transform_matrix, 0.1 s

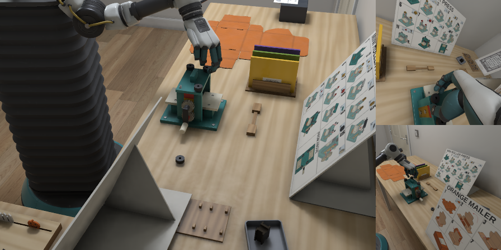R 558 -301 138, -1 0 -100, 54 -84 -1, 31, tips 14 24 124, 23 68 125, 6 70 125, -10 41 62, -21 40 55. Base. Camera 522 -1341 720, -2 79 -61, 100 1 -1
matrix: 0.841 0.541 -0.013 0.558 0.541 -0.841 0.004 -0.301 -0.009 -0.011 -1.000 0.138; gripper: 0.031; thumb: 0.014 0.024 0.124; index: 0.023 0.068 0.125; middle: 0.006 0.070 0.125; ring: -0.010 0.041 0.062; little: -0.021 0.040 0.055
base: 0.000 0.000 0.000

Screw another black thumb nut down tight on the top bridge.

matrix: 0.499 0.867 -0.007 0.558 0.867 -0.499 0.004 -0.303 0.000 -0.008 -1.000 0.138; gripper: 0.030; thumb: 0.015 0.024 0.124; ring: -0.010 0.041 0.064; little: -0.021 0.040 0.057
